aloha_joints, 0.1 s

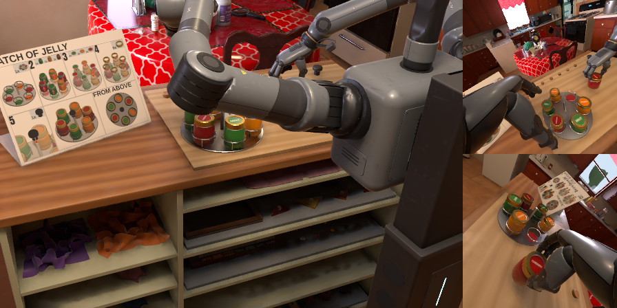R joints 114 57 -117 104 133 -26 -27, 584 -64 126, 1 -2 -100, 38 92 -1, 51, tips 17 12 124, 27 80 125, 6 79 124, -14 43 56. L joints 65 113 -50 123 122 -52 22, 510 291 303, -8 -33 -94, -97 23 0, 94, tips 17 9 123, 28 -100 125, 6 -103 124, -13 -40 66. Torso joints 654. Base. Camera -693 875 870, 73 -42 -54, -48 -88 4
[1.136, 1.979, -0.864, 2.139, 2.127, -0.914, 0.387, 0.98, 0.017, 0.009, 0.123, 0.028, -0.100, 0.125, 0.006, -0.103, 0.124, -0.013, -0.040, 0.066, 1.986, 1.001, -2.049, 1.814, 2.315, -0.458, -0.475, 0.53, 0.017, 0.012, 0.124, 0.027, 0.080, 0.125, 0.006, 0.079, 0.124, -0.014, 0.043, 0.056, 0.654, 0.000, 0.000, 0.000]

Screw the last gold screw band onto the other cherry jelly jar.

[1.120, 1.880, -0.879, 2.131, 2.184, -0.841, 0.408, 0.98, 0.017, 0.009, 0.123, 0.029, -0.101, 0.125, 0.006, -0.103, 0.124, -0.013, -0.040, 0.065, 1.819, 1.087, -1.758, 1.679, 2.453, -0.872, -0.966, 0.38, 0.020, 0.043, 0.117, 0.026, 0.065, 0.123, 0.006, 0.064, 0.121, -0.014, 0.043, 0.056, 0.654, 0.000, 0.000, -0.001]
